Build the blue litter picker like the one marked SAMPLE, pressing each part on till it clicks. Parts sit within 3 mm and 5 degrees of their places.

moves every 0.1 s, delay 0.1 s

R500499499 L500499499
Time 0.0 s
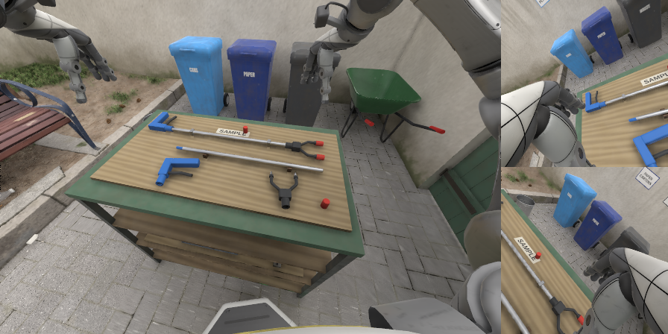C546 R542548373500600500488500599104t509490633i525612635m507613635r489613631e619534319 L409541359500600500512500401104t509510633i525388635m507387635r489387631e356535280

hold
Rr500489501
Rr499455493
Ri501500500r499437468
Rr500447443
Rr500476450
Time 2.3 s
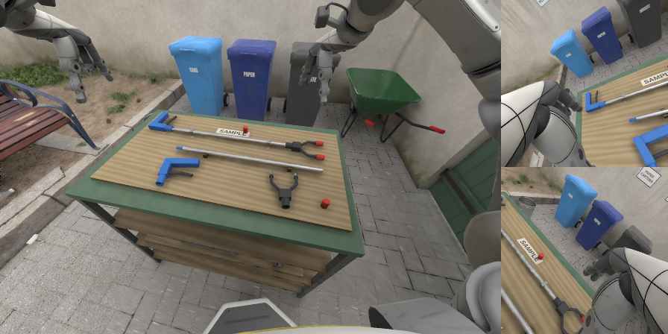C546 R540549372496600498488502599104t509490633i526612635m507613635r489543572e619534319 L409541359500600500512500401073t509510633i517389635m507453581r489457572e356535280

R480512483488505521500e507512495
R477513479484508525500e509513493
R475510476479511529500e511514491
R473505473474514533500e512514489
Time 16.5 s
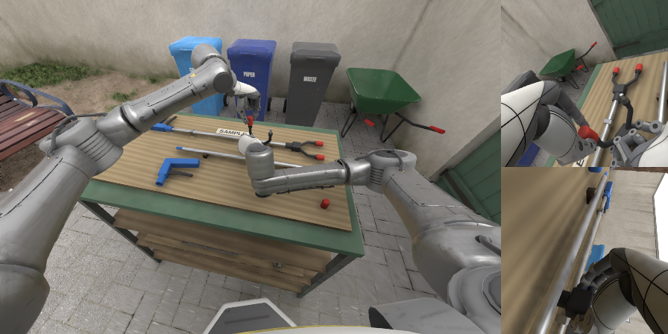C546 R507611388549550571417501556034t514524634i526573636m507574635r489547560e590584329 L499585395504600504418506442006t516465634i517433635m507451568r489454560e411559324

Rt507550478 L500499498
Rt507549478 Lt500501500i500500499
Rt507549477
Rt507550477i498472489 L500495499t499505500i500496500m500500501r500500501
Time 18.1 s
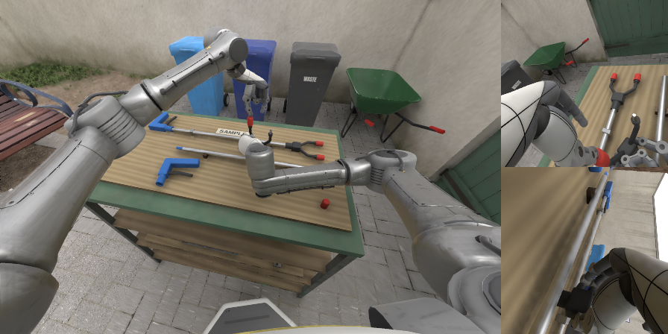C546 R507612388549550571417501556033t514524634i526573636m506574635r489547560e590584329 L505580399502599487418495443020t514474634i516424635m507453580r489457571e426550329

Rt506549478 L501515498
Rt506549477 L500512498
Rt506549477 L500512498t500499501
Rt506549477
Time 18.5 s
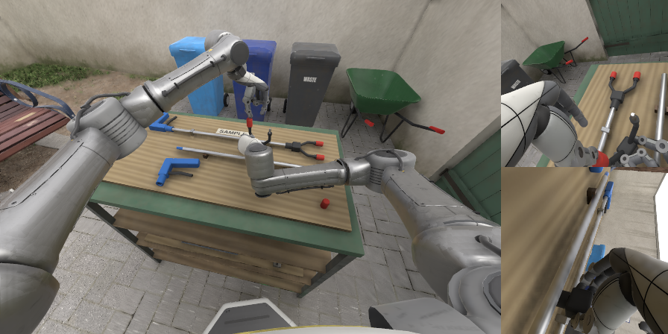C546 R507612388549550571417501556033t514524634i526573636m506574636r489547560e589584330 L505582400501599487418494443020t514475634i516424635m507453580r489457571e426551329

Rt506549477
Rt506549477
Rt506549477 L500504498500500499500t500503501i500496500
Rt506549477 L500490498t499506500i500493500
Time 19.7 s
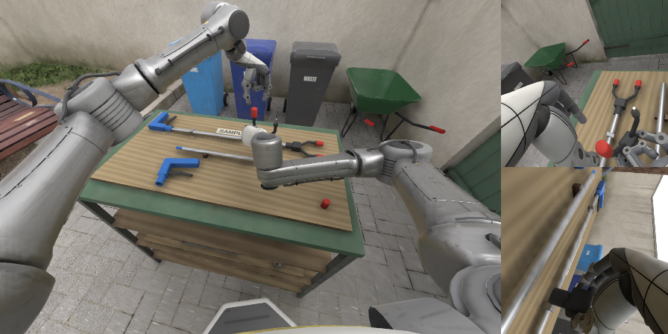C546 R513600387547550572416501555033t514524634i526573636m506574636r489547560e594577330 L505569399501599487418493443030t513482634i516417635m507453580r489457571e428542329

R563489493501496501500t506549477 L504501493
R566495492500496501500t506549477 L510505485501500500500
R565497492500496501500t506549477e561475450 L517511474
R564498492501496500500t505549477e556471446 L524516463502499500500
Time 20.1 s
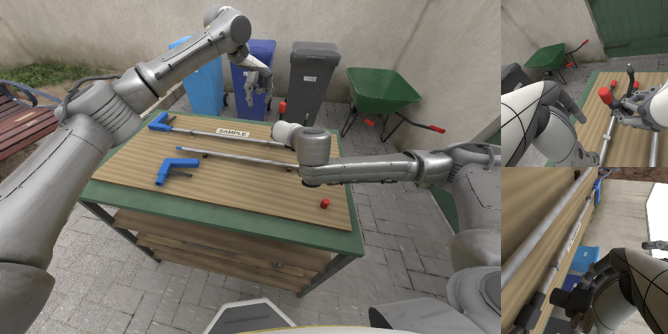C546 R538596384542551575413499550033t514524634i526573636m506574636r489547560e619568316 L507570395500599488418494443030t513482634i516417635m507453580r489457571e426543329

R564498492501496500500t505549477e549468443 L530520456502498500500
R565499492500496501500t505549477e542464441 L534521452502498500500
R564498493500496501500t505549477e534462443 L536522450502499500500
R561498493500496501500t505549478e524464447 L536523450502499500500
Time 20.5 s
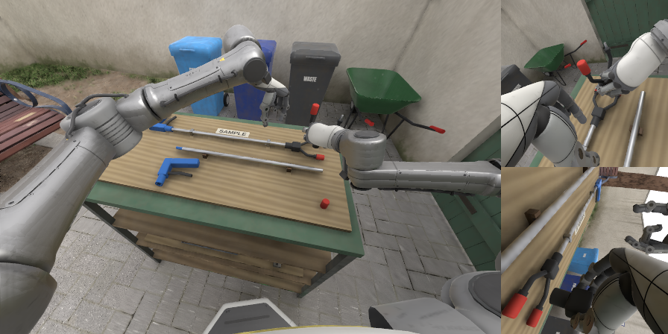C546 R564595382537551578410497544033t514524634i526573636m506574636r489547560e641554292 L520578378500600491419495441030t513482634i516417635m507453580r489457571e424550328

R554498494500497501500t505549478e516469456 L536523450502498500500
R546499495500497501500t505549478e510476465 L536523450502498500500
R536499496500498500500t505549477e507481474 L536522450502499500500
R527500496500498500500t505549477 L536523451502499500500
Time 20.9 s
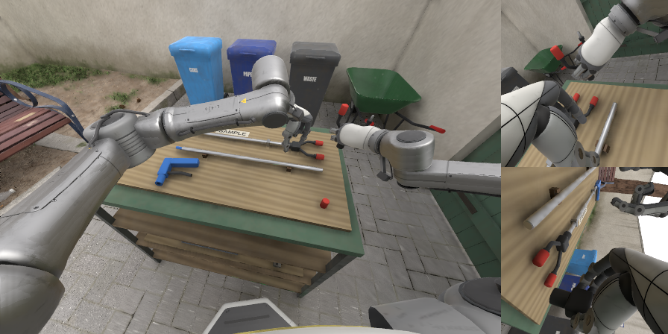C546 R585594380532551580408496540033t514524634i526573636m506573636r489547560e648540273 L535588358500600495421497439030t513482634i516417635m507453580r489457571e429558329

R516499497t505549478 L535522451502499500500
R507499498t504543483i496475491m500478491r500500499 L533521453502499500500
Rt502537487i496478493m501482493 L529519458502499500500
Rt502537487 L525516464502499500500
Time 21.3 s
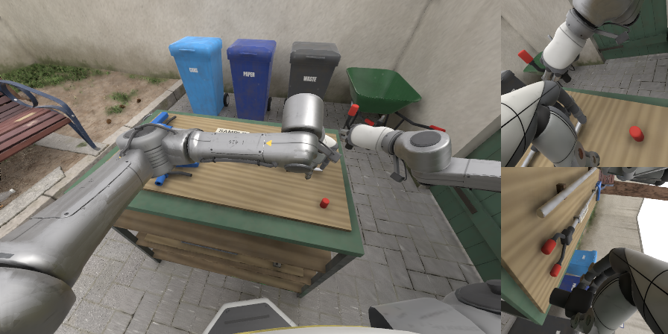C546 R591594379531551580408496539033t514524634i526573636m507574636r489547560e649536267 L550597339500600498422499438030t513482634i516417635m507453580r489457571e441565328

Rt502537487m499482493 L520512472502499500500
Rt502537487i498479493 L515509478
Rt503537487 L509505486
Rt503537487
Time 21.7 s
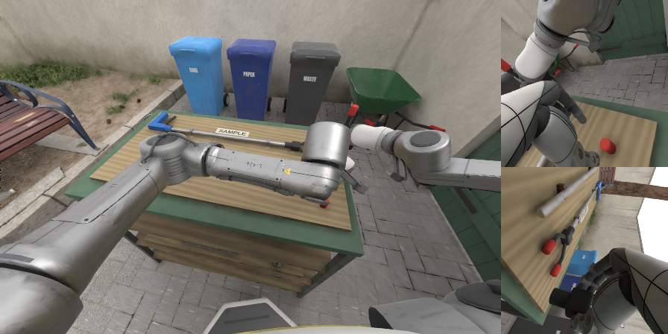C546 R591594379531551580408496539034t514524634i526573636m508574636r489547560e649536268 L558602329500600500423500437030t513482634i516417635m507453580r489457571e450569326

Rt503537487
Rt503537487
R499499499500500499500t503537487
Rt503537487
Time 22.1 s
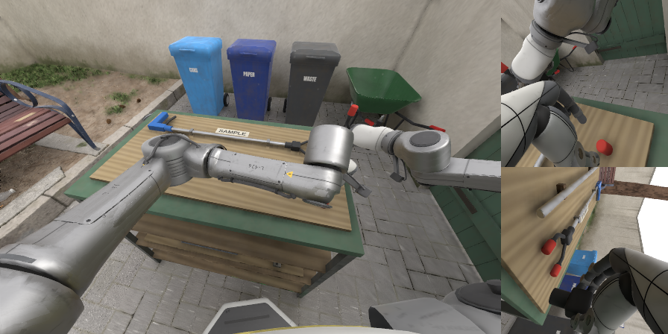C546 R591594379531551580408496539034t514524634i526573636m508574636r489547560e649536268 L558602328500600500422500437030t513482634i516417635m507453580r489457571e452570326

Rt503537487
R499498499500500500500t503537487
Rt503537487
Rt503537487
Rt503537487
Rt503537487
R499497499t503537487
Rt503537487
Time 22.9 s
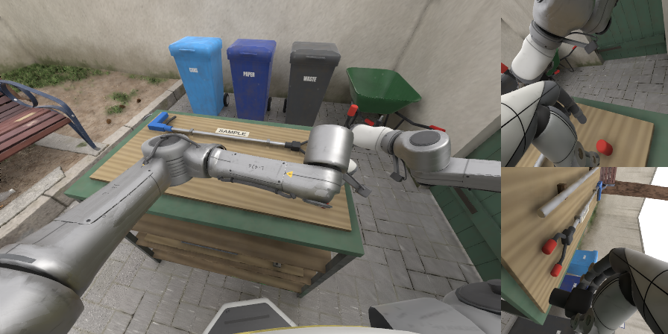C546 R591594379531551580408496539034t514524634i526573636m508574636r489547560e649536268 L558602328500600500422500437030t513482634i516417635m507453580r489457571e452570326

Rt503537487
Rt503537487
Rt503537487
Rt503537487 L499501498t501497500i500502500
Rt503537487 L499508499t501494500i500505500
Rt503537487 L499516499i500505500
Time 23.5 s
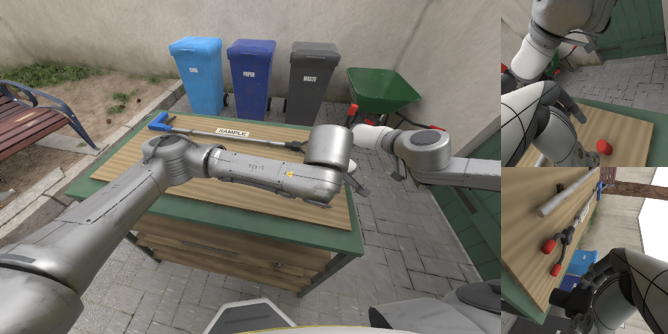C546 R591594379531551580408496539034t514524634i526573636m508574636r489547560e649536268 L558602328500600500422500437030t513481634i516417635m507453580r489457571e452570326

Rt503537487 L499522500t501495500i500505500
Rt503537487 L499524499t501495500i500505500
Rt503537487 L499522499t501495500i500505500
Rt503537487 L499518499t501495500i500505500
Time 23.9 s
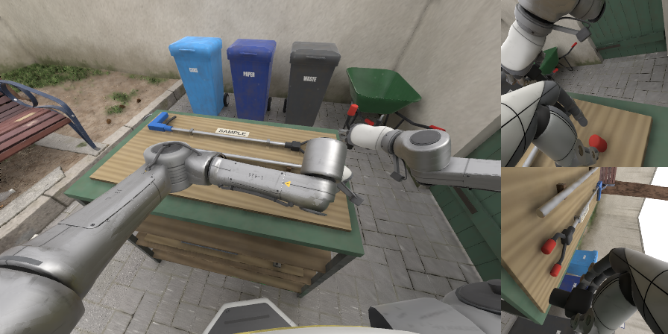C546 R591594379531551580408496539034t514524634i526573636m508574636r489547560e649536268 L558611328500600500422500437020t514474634i516424636m507453580r489457571e451575325

Rt503537487 L499512499t501495500i500505500
Rt503537487 L499508499t501495500i500505500
Rt503537487 Lt501495500i500505500
Rt504537487 Lt501495500i500506500
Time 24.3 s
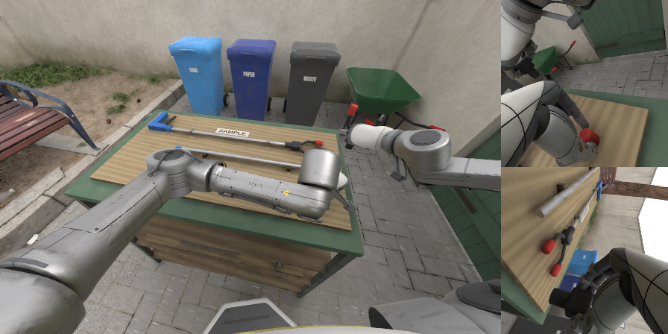C546 R591594379531551580408496539034t514524634i526573636m508574636r489547560e649536268 L558617328500600500422500437011t515468635i517430636m507453580r489457571e450579323

Rt504537487 Lt500499500i500502500
Rt504537487 Lt501490497i502511497m500500499r500500498
Rt504537487 Lt502479492i503520492m500500497r500500497
Rt504537487 Lt503473489i505526489m500500496r500500497
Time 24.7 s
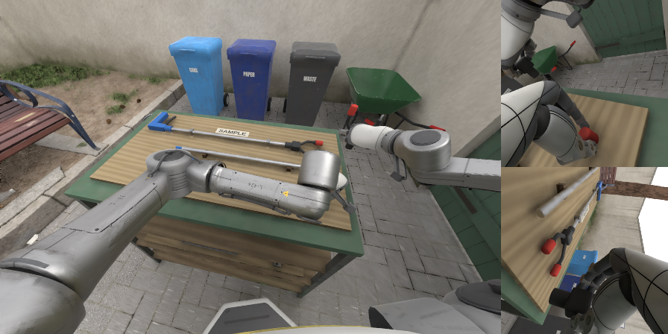C546 R591594379531551580408496539034t514524634i526573636m508574636r489547560e649536268 L558617328500600500422500437007t516466635i517432636m507453580r489457571e450579323

Rt504537487 Lt502474489r500500497
Rt504537487 Lt503474490i502526489m500500497r500500497
Rt504537487 Lt502479492i492523490m500500497r500500497
Rt504537487 Lt503487497i487515494m500500497r500499497
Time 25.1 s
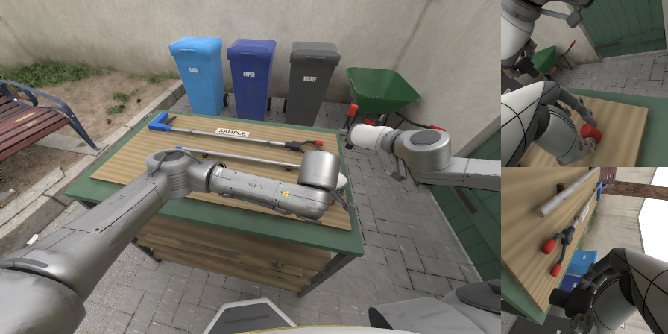C546 R591594379531551580408496539034t514524634i526573636m508574636r489547560e649536268 L558617328500600500422500437001t517462633i533437635m507453576r489457567e450579323

Rt504537487 Lt503492498i490510496r500500498
Rt504537487 Lt502495499i508507499m500500501r500500501
Rt504537487 Lt501497499i516503500m500500502
Rt504537487
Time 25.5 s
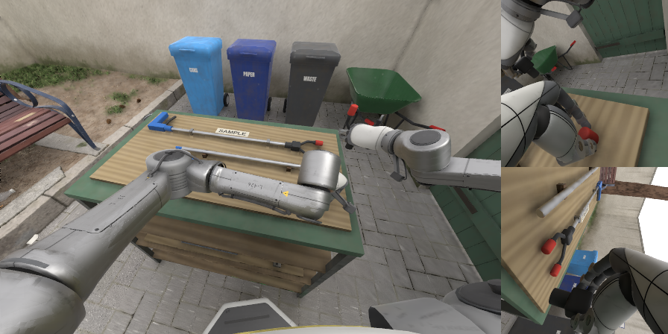C546 R591594379531551580408496539034t514524634i526573636m508574636r489547560e649536268 L558617328500600500422500437006t516466634i522434636m507453573r489456564e450579323

Rt504537487 Lt500499499i506501499
Rt504537487 Li502500499
Rt504537487 Lt499505500i497494500m500500502r500500502
Rt504537487 Lt498510501i490488501m500500503r500500504
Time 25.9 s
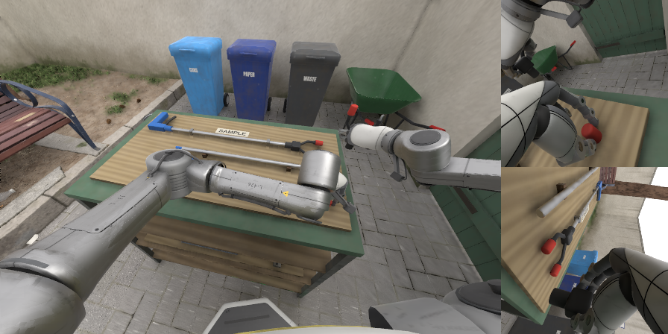C546 R591594379531551580408496539034t514524634i526573636m508574636r489547560e649536268 L558617328500600500422500437004t516465633i535435635m507453575r489456566e450579323

Rt504537487 Li490489501m500500503
Rt504537487 Lt499505500i490494500m500500503r500500503
Rt504537487 Li493499500
Rt504537487
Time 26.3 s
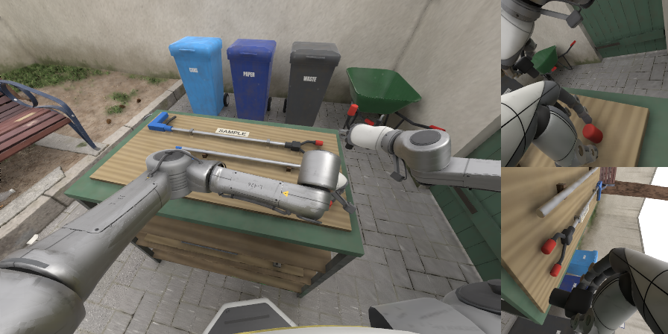C546 R591594379531551580408496539034t514524634i526573636m508574636r489547560e649536268 L558617328500600500422500437019t515474634i524423636m507453578r489456570e450579323

Rt504537487 Li496501499m500500501
Rt504537487 Li497501499
Rt504537487
Rt504537487 L500499498i498500500r500500501
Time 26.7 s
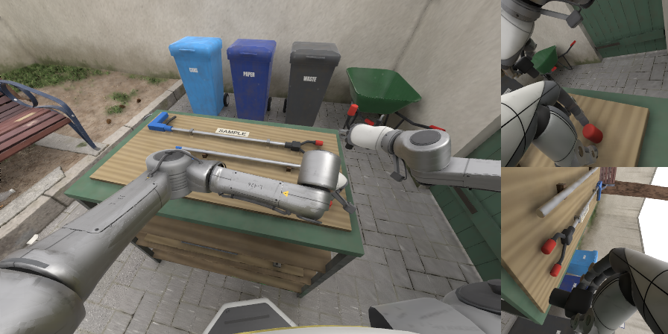C546 R591594379531551580408496539034t514524634i526573636m508574636r489547560e649536268 L558617328500600500422500437019t515474634i517424635m507453580r489456571e450579323

Rt505537487 L502499496t501497500i499503500
Rt505537487 L504499493i499504500
Rt505537487 L503499494i500504500
Rt505537487 Lt500497501i500505500
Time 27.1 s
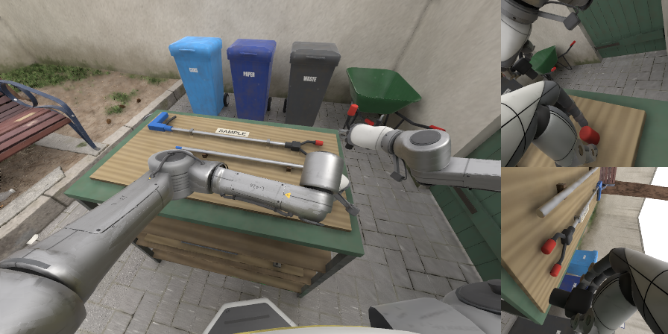C546 R591594379531551580408496539034t514524634i526573636m508574636r489547560e649536268 L560617327500600500422500437015t515471634i516427635m507453580r489456572e452579323

Rt505537487 Li500505500
Rt505537487 Lt500497500i500505500
Rt505537487 Lt501495500i501505500
Rt505537487 Lt501495500i501505500
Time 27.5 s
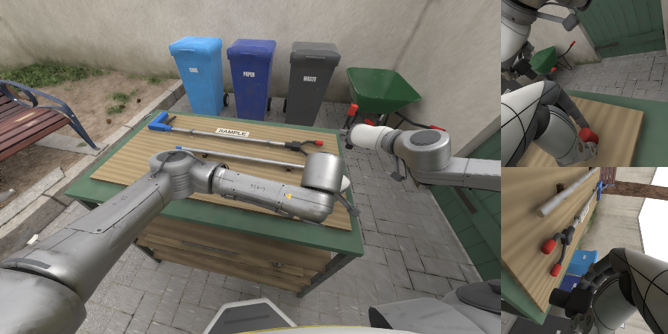C546 R591594379531551580408496539034t514524634i526573636m508574636r489547560e649536268 L560617326500600500422500437010t515469634i516432636m507453580r489456572e452579323

Rt505537487 Lt500495499i500505499r500500499
Rt505537487 Lt501486495i502515495m500500497r500500497
Rt505537487 Lt502476491i504524490
Rt505537487 Lt503474490i505525489m500500496r500500497
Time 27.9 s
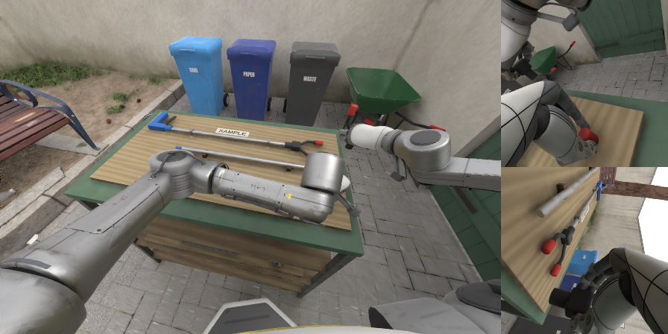C546 R591594379531551580408496539034t514524634i526573636m508574636r489547560e649536268 L560617326500600500422500437007t516467634i517434635m507453578r489456570e452579323

Rt505537487 Lt503473490i505526489m500500497r500500497
Rt505537487 Lt503474491m500500497r500500497
Rt505537487 L499497499t503475491m500500497r500500497
Rt505537487 L499487499t503474490m500500497r500499497e502490503
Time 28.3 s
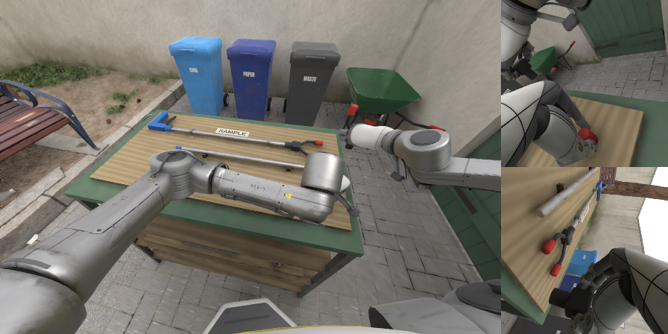C546 R591594379531551580408496539034t514524634i526573636m508574636r489547560e649536268 L560617326500600500422500437005t516466634i517435635m507453574r489456566e452579323

Rt505537487 L499474499t503473490m500500497r500499497e503482505
Rt505537487m499481492 L498457500501500500500t503473490m500500497r500499497e502473508
Rt505537487 L496446503t503474490m500500497r500499497
Rt505538487 L488440512501500499500t503474490m500499497
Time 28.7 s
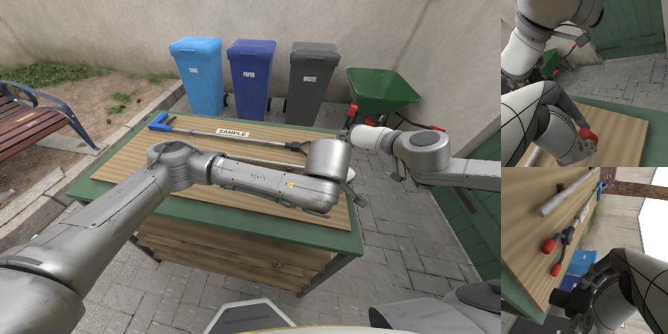C546 R591595379531551580408496539034t514524634i526573636m508574636r489547560e649536268 L559605327500600501422501437006t516466634i517435635m507453571r489455562e452573325

R496498498t505538487 L480443522501500499500t503474490r500499499
R487498498500497500500t505538487 L471449533t503474490m500499498r500499499
R475498497500494500500t506538487 L467455539501500499500t503474490
R461499495500491500500t506538487 L464460543t503474490
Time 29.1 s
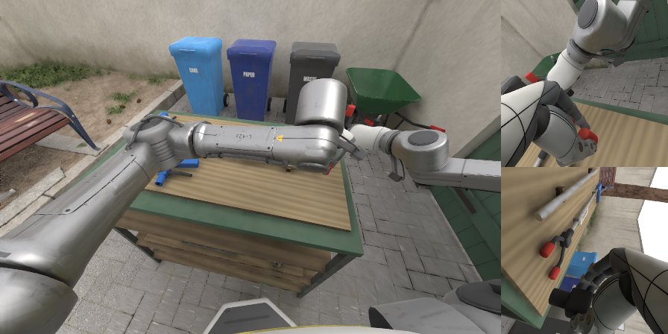C546 R588594379529551581407496536034t514523634i526573636m509573636r489547560e649536268 L551583338501600502423502437006t516466634i517435635m507452568r489454560e446560329

R449498493501488500500t506538487 L463464544501500499500t503474490
R441498493501486500500t506538487 L463464545501500499500t503474490
R438498493500485499500t506538487 L463465544t503474490
R437497493500484499500t506540485i496478493m498480492 L465466542502499499500t503474490
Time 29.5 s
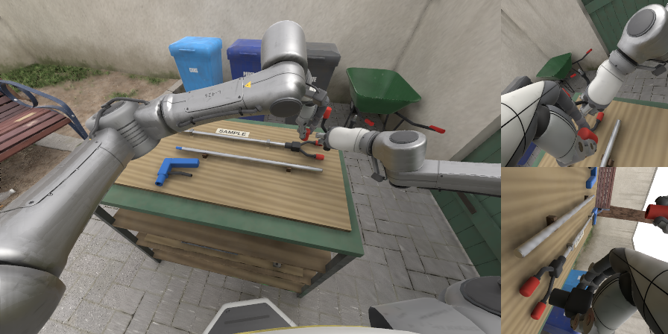C546 R567594377515551585402496520034t514523634i526573636m509573636r489547560e648543276 L536568356503600503422504437006t516466634i517435635m507452567r489454560e433552330

R437497492500484500500t507545482i496476491m497478490 L466469540t503474490
R437497492500484500500t508549479i496473490m497476489 L470475536t503474490
R438497493500484500500t508550477i497472489m498475488e479508540 L475483529501500499500t503474490
R440498493501485500500t508550477e475506542 L484498518t503474490
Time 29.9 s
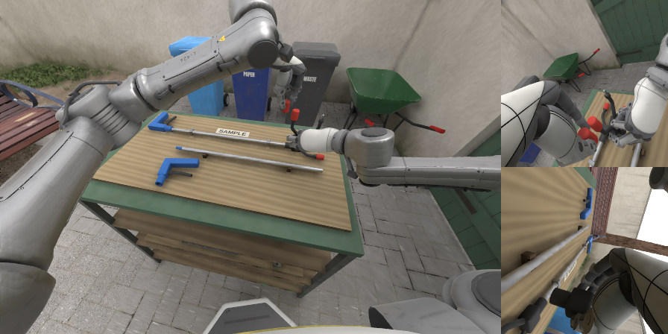C546 R540594375497551586400498498033t514524634i524573636m506573635r489547560e642548290 L524557372504600504423505437006t516466634i517435635m507452567r489454560e426545329

R444498493501486500500t508550477e475506538 L491509508t503474490
R451498494500488499500t508550477e475505534 L497510501t503474490
R460497495500490500500t508550477e479503527 Lt503474490
R469497496500492500500t508550477e484502520 Lt503474490
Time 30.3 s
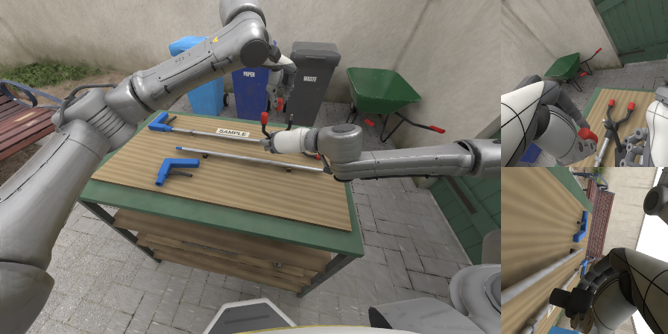C546 R518594372482550584402499480033t514524634i525573636m507573635r489547560e632551305 L521560376504600505423506437006t516466634i517435635m507452567r489454560e423547328

R478499496500494500500t508550477e487502515 Lt503474490
R488498498t507546481i497475491m498477490 Lt503474490
Rt506540485i498478493m499481492 Lt503474490
Rt506538487i498479494m499482493 Lt503474490
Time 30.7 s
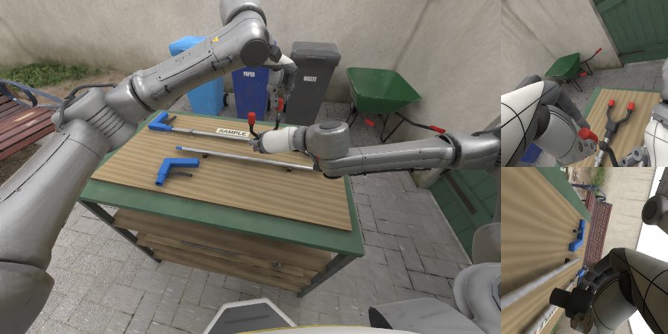C546 R510593372476550583404498473033t514524634i525573636m506573635r489547560e627550311 L521559376504600505423506437006t516466634i517435635m507452567r489454560e423546328

Rt506538487 Lt503474490
Rt506538487i497479493 Lt503474490
Rt506538487 Lt503474490
Rt506538487 Lt503474490
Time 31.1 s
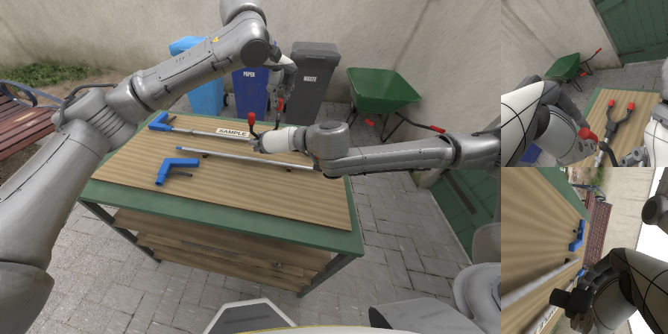C546 R510593372476550583404498473034t514523634i525573636m507573636r489547560e627550312 L521559376504600505423506437006t516466634i517435635m507452567r489454560e423546328

Rt506538486 Lt503474490
Rt506538486 Lt503474490
Rt506538486 Lt503474490
Rt506538487 Lt503474490
Rt506538487 Lt503474490
Rt506538486 Lt503474490 B497503500
Rt506538486 Lt503474490 B489511501
R498499498t506538486 Lt503474490 B477522501
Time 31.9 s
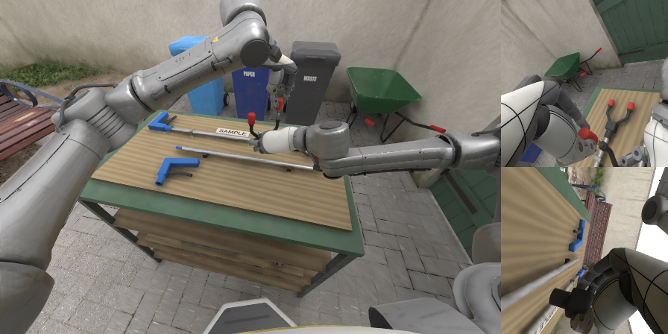C546 R510593372476550583404498473034t514523634i525573636m507573636r489547560e627550311 L521559376504600504423506437006t516466634i517435635m507452567r489454560e423546328

R496497495t506538487 Lt503474490 B467531502
Rt506538487 Lt503474490 B460537502
Rt506538487 Lt503474490 B458538502
Rt506538486 Lt503474490 B462536502
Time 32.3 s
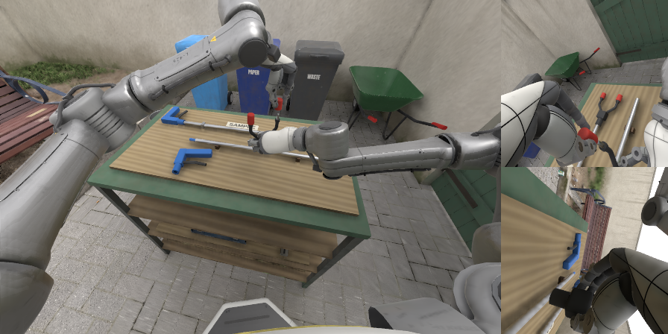C546 R510593371476550583404498473034t514523634i525573636m507573636r489547560e629550314 L520559375504600505423507437006t516466634i517435635m507452567r489454560e425546331

Rt506538486 Lt503474490 B470528502
Rt506538487 Lt503474490 B482517501
Rt506538487 Lt503474490
Rt506538487 Lt503474490
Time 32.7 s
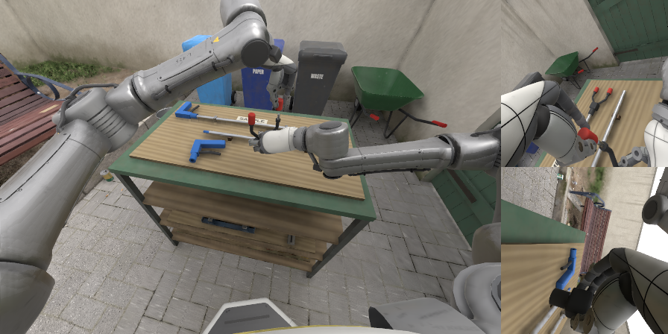C546 R511593373476550583404499473034t514523634i525573636m507573636r489547560e629551313 L521559377505600505423507437006t516466634i517435635m507452567r489454560e425546330

Rt506538486 Lt503474490
Rt506538486 Lt503474490
Rt506538487 Lt503474490
Rt506538487 Lt503474490
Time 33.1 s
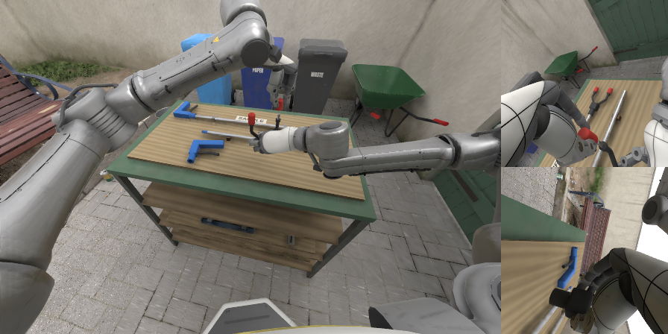C546 R510593372476550583404498473034t514523634i525573636m507573636r489547560e627551311 L521559376504600505423506437006t516466634i517435635m507452567r489454560e423546328

Rt506538487 Lt504474490
Rt506538487 Lt504474490
Rt506538487 Lt504474490
Rt506538487 Lt504474490
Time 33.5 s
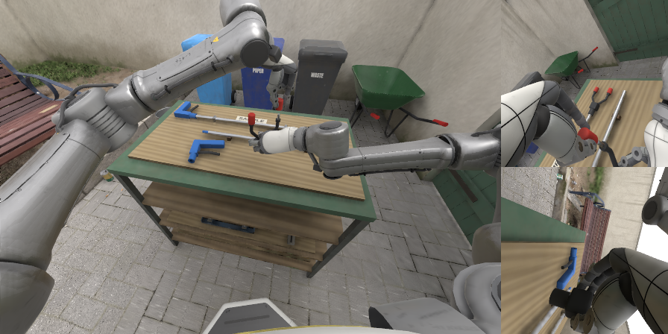C546 R511593372476550583404498473034t514523634i525573636m507573636r489547560e627551311 L521559376504600505423506437006t516466634i517435635m507452567r489454560e423546328

Rt506538486 Lt504474491
R491499498500504500500t506538486 Lt504474491
R481501497500508500500t505538487 Lt504474490
R467503496500514500500t505538487 L491504497500499500500t504474490
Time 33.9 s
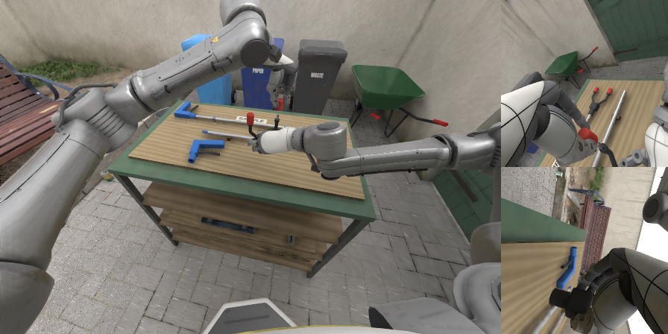C546 R509593372479550584403498476034t514523634i525573636m507573636r489547560e626551313 L521559376504600505423506437006t516466634i517435635m507452567r489454560e423546329

R457505495500519500500t506540486i497478493m499480492 L481509493t504474490
R455512494500522500500t507545482i497476491m499478490r500500501 L468517489500497500500t504474490
R459521494500522499500t507549479i497474490m499476489e434538534 L459522486500496500500t504474490
R473527495500517500500t508551477i497472489m499475488e449536519 L460526486500496500500t504474490
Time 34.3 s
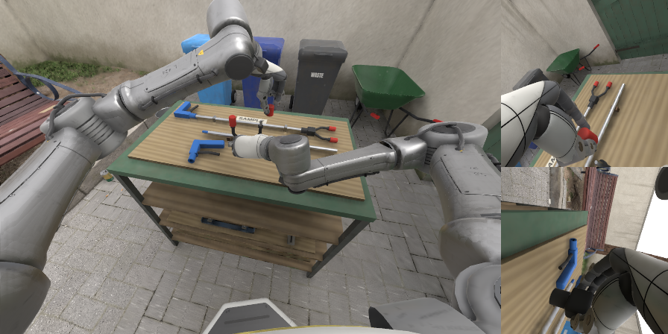C546 R494598371501551586400498502033t514523634i525573636m507573636r489547560e608562326 L512564373504600505425506434006t516465634i517435635m507452567r489454560e417550327

R487528496501511500500t508550477e471531506 L469525488500497500500t504474490
R498525498t507549478i496474490m497476489e488523498 L483522492
R501519498t506542483i496478492m497480491r500500499e496515497 L494519496
R501511499500500500500t506538487i496480494m498482493 L500512498499500501500
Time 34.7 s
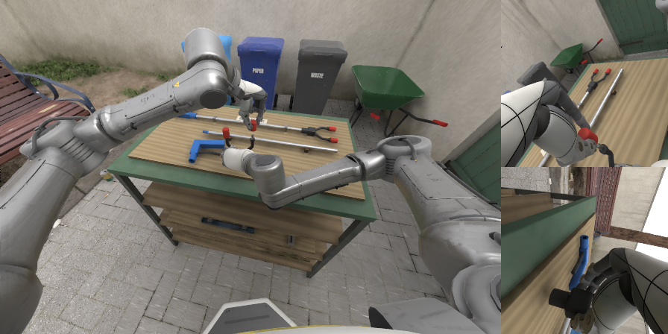C546 R490609370513550585401498516033t514524634i526573636m507573636r489547560e594574331 L502574369504600505427507432006t516465634i517435635m507452567r489454560e404559322

R500504499t506538487 L500505499
Rt506538487
Rt506538487i498479493
Rt506538487
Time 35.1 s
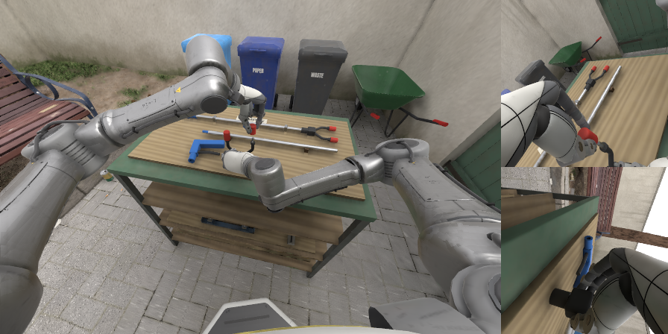C546 R490611370513550585401498516034t514523634i525573636m507573636r489547560e594576330 L501577369504600505427506431006t516465634i517435635m507452567r489454560e404560321

Rt506538487 L501501499
Rt506538486 L501505498499500500500
Rt506538486 L501508498
Rt506538486 L500508498499500500500
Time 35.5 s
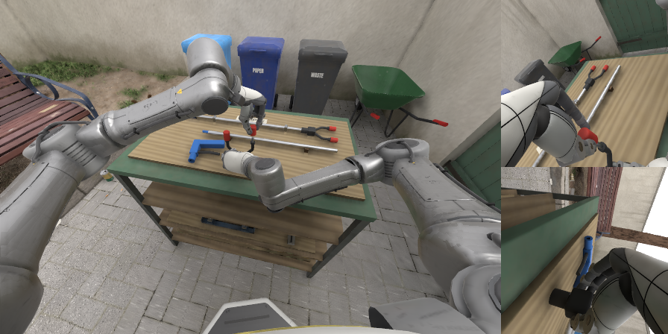C546 R490611370513550585401498516034t514523634i525573636m507573636r489547560e594576330 L502578369503600504427505431006t516465634i517435635m507452567r489454560e404561321

Rt506538487 L500508498
Rt506538487 L500508498
Rt506538487 L500509499
Rt506538486 L500509499
